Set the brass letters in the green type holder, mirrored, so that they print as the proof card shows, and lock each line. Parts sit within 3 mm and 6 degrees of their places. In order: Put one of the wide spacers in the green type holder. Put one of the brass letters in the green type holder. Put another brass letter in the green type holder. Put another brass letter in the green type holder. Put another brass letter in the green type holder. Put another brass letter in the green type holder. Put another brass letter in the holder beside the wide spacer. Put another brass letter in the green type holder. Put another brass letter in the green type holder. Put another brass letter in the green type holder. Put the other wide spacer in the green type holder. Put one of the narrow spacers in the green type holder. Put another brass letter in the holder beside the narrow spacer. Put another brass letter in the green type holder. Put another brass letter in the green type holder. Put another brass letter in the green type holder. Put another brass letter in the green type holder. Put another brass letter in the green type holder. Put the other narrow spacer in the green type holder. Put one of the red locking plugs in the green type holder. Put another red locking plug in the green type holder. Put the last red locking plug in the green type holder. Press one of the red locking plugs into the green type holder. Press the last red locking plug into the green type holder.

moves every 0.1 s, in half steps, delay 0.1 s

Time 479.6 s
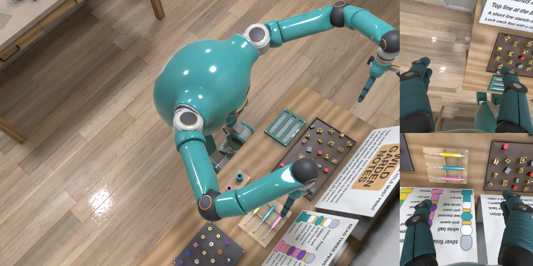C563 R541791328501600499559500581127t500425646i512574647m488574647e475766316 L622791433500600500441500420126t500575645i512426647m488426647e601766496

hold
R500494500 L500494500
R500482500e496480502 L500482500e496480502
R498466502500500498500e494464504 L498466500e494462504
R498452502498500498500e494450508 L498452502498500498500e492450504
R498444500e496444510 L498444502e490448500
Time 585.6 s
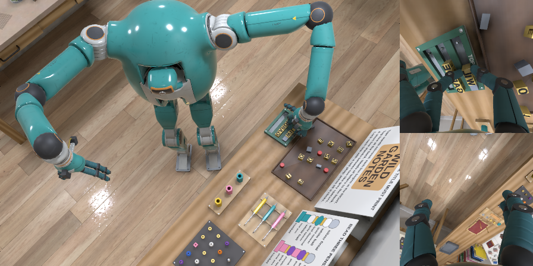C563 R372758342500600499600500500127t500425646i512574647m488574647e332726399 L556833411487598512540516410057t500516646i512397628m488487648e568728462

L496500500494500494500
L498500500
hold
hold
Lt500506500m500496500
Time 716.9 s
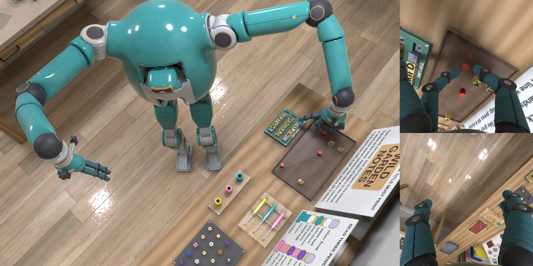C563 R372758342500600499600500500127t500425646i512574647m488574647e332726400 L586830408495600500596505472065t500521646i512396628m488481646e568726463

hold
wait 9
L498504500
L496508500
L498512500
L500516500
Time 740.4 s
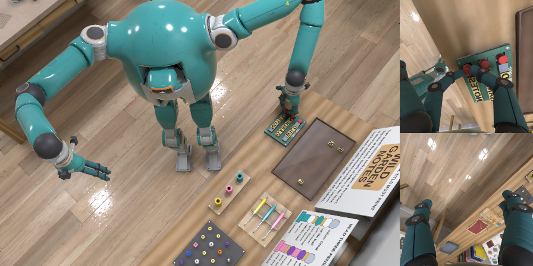C563 R372758342500600499600500500127t500425646i512574647m488574647e331727399 L552832434498600502543503410056t500515645i512396628m488488647e561709470

L502502496504500506500
L500506494502500506500
L500508496
L500508500
L500506502
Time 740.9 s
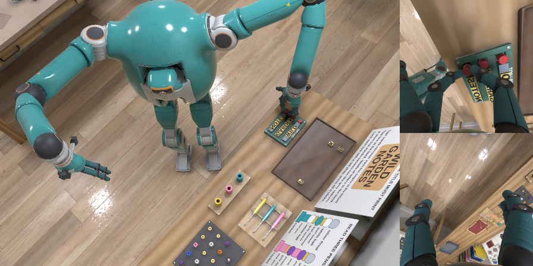C563 R372758342500600499600500500127t500425646i512574647m488574647e331727399 L552833433495600504543506410056t500515645i512396628m488488647e562711469

L500506500
hold
hold
hold
Lt500505499m500497499
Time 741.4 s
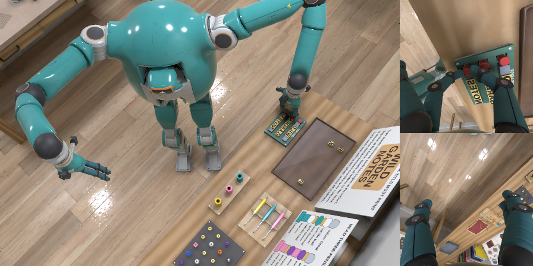C563 R372758342500600499600500500127t500425646i512574647m488574647e331727399 L552834434495600504543506410056t500515645i512396628m488488647e563712469

Lt500504499
Lt500504498m500496499
Lt500505500m500495500
Lt500506501m500495501
Lt500505503m500497501
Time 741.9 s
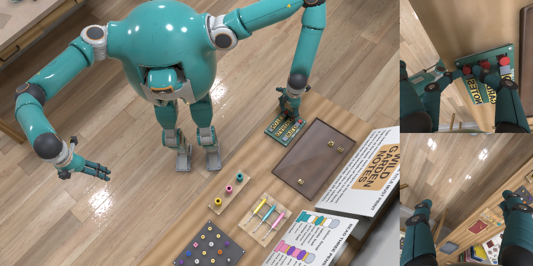C563 R372758342500600499600500500127t500425646i512574647m488574647e331727399 L552834434495600504543506410063t500520643i512396628m488483646e563711469

Lt500502503m500499501
Lt500500502
Lt500499502
hold
hold
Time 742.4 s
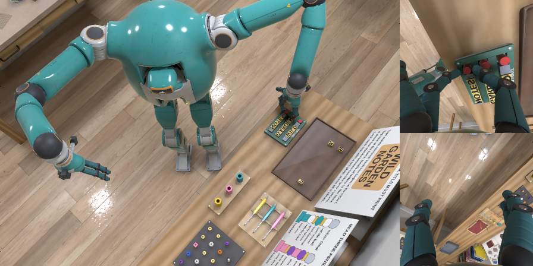C563 R372758342500600499600500500127t500425646i512574647m488574647e331727399 L552834434495600504543506410063t500519646i512396628m488482648e563711469

Lt500502499
Lt500504499
L500498500t500504499
L500490500t500504499
L500484500t500504499
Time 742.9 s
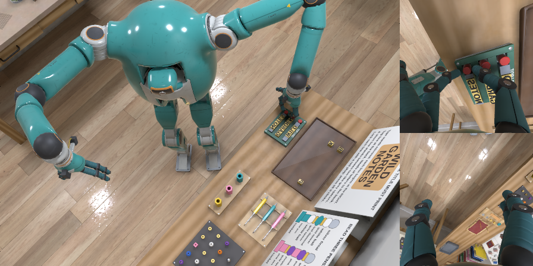C563 R372758342500600499600500500127t500425646i512574647m488574647e331727399 L552833434495600504543506410065t500521645i512396628m488482648e562711469

L500482500t500502499
L504486498502500502500t500499501
L510490494506500506500t500497501m500499499
L516494492510500508500
L516500490510500510500
